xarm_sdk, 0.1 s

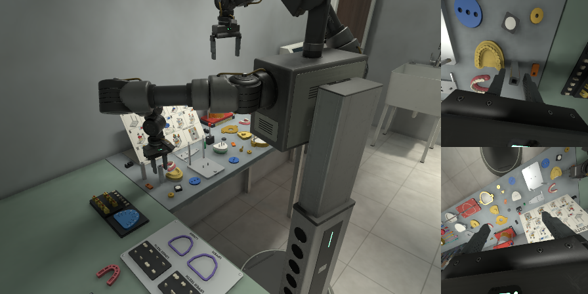R 451 74 499, 0 0 -100, 0 100 0, 110. L 397 443 72, 0 0 -100, -11 99 0, 38. Base. Camera -590 758 755, 73 -46 -50, -53 -85 0
right.set_servo_cartesian([450.8, 74.4, 498.5, -180.0, 0.0, 180.0])
right.set_gripper_position(850)
left.set_servo_cartesian([397.4, 442.6, 72.4, 179.9, -0.1, -173.6])
left.set_gripper_position(296)
base.move(0.0, 0.0, 0.0)

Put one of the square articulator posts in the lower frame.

right.set_servo_cartesian([450.7, 73.8, 498.7, -180.0, 0.0, 180.0])
left.set_servo_cartesian([397.6, 442.8, 73.2, 179.9, -0.1, -173.6])
left.set_gripper_position(2)
